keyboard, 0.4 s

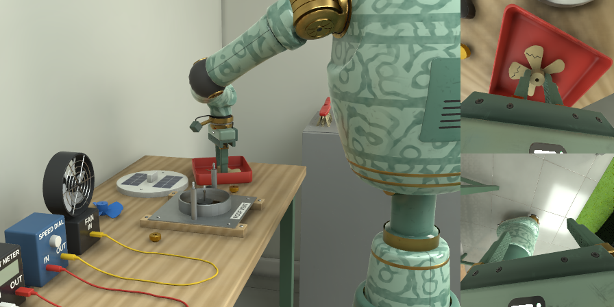R 602 554 1761, 0 100 0, 97 0 25, 110. L -30 515 1719, 0 100 0, -33 0 94, 26. Base. Camera 545, 0 27 96, 100 1 0

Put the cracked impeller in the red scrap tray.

L> z10
